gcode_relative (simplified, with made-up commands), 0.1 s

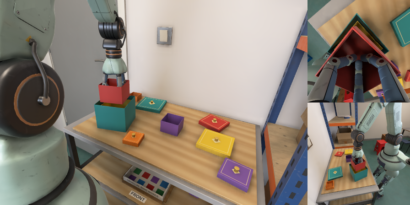R 378 52 156, -1 -1 -100, 35 -94 0, 7, tips 0 -14 146, 11 7 146, -6 4 144. Base. Camera -174 -293 417, 86 28 -43, 32 -95 3

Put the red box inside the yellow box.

G91 G1 X0.7 Y0.4 Z-14.4 A0.0 B0.0 C0.0 S67.9
